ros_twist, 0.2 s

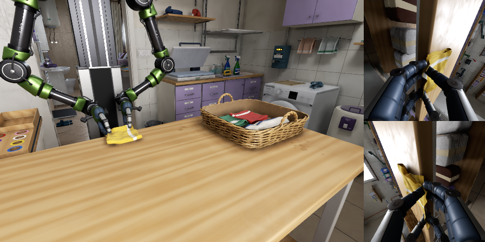R 306 -61 891, 82 19 -55, -56 0 -83, 0, tips 0 -5 147, 12 6 148, -12 7 147. L 301 40 893, 78 -16 -60, 61 0 79, 0, tips 0 7 146, 12 -3 148, -12 -4 148. Base. Camera 1187 -195 1263, -79 49 -36, 53 85 0

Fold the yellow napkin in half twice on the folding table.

right_twist: {linear: {x: 0.015, y: 0.002, z: 0.053}, angular: {x: 0.02, y: 0.22, z: 0.00}}
right_gripper: {position: 0.000}
right_thumb: {thumb_x: 0.000, thumb_y: 0.000, thumb_z: 0.000}
right_index: {index_x: 0.000, index_y: 0.000, index_z: 0.000}
right_middle: {middle_x: 0.000, middle_y: 0.000, middle_z: 0.000}
left_twist: {linear: {x: 0.011, y: 0.002, z: 0.042}, angular: {x: -0.01, y: 0.20, z: 0.00}}
left_gripper: {position: 0.000}
left_thumb: {thumb_x: 0.000, thumb_y: 0.000, thumb_z: 0.000}
left_index: {index_x: 0.000, index_y: 0.000, index_z: 0.000}
left_middle: {middle_x: 0.000, middle_y: 0.000, middle_z: 0.000}
cmd_vel: {linear: {x: 0.000, y: 0.000}, angular: {z: 0.00}}
